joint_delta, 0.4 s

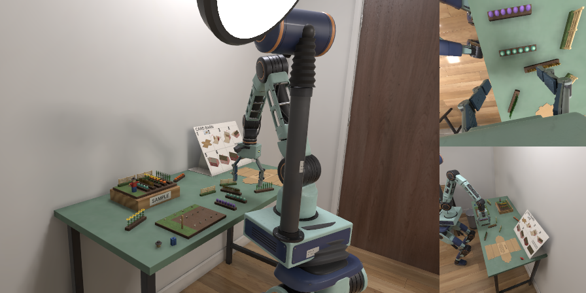R joints -10 21 -28 117 14 45 36, 437 -96 82, 0 0 -100, 88 48 0, 116. Torso joints 287. Base. Camera -677 740 554, 83 -51 -22, -51 -86 3

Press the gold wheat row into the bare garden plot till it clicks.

R488532509424504546530500
